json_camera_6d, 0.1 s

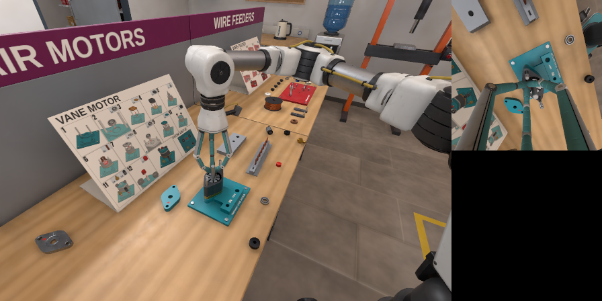R -39 54 632, -4 81 59, 12 59 -80, 0, tips 0 -5 199, 5 3 199, -7 4 199. Base. Camera 1377, 4 -79 -61
{"arm": {"position": [-0.039, 0.054, 0.632], "rotation": [0.993, -0.040, 0.114, 0.116, 0.591, -0.798], "gripper": 0.000, "thumb": [0.000, -0.005, 0.199], "index": [0.005, 0.003, 0.199], "middle": [-0.007, 0.004, 0.199]}, "base": [0.000, 0.000, 0.000]}

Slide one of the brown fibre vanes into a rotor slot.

{"arm": {"position": [-0.040, 0.058, 0.635], "rotation": [0.993, -0.040, 0.114, 0.116, 0.591, -0.798], "gripper": 0.000, "thumb": [0.000, -0.002, 0.198], "index": [0.000, 0.000, 0.198], "middle": [0.000, 0.002, 0.197]}, "base": [0.000, 0.000, 0.000]}
